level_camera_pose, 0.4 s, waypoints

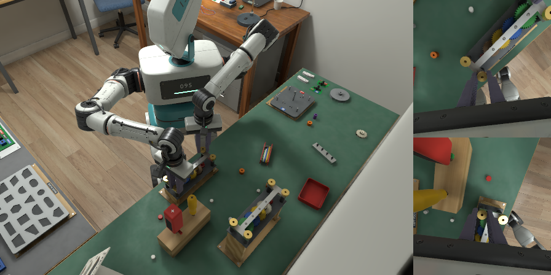R -93 919 554, 0 100 0, -80 0 60, 23. L 1 918 731, 0 100 0, -99 0 -17, 23. Base. Camera 1029, 1 76 65, 100 -2 0
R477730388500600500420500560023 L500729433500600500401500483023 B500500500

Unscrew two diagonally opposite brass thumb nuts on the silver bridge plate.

R477730388500600499404500473000 L500729433500600500453500412000
